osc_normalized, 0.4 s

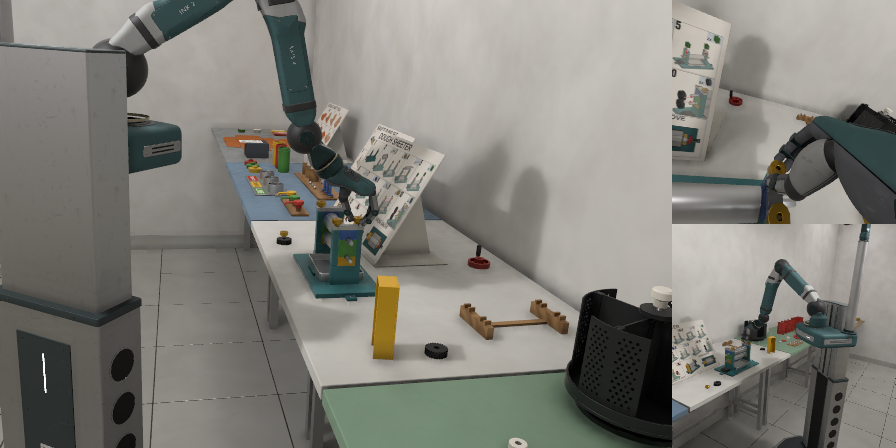R 382 -405 1024, 34 5 -94, 20 -98 2, 16, tips 16 29 124, 20 61 126, 4 58 125. Base. Camera -944 -892 1389, 89 37 -26, 39 -92 6

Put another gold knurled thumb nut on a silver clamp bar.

[0.010, -0.013, 0.002, -0.056, 0.068, 0.109, 0.62, -0.017, -0.116, 0.031, 0.002, 0.093, 0.028, -0.002, 0.031, 0.004, 0.000, 0.000, 0.000]
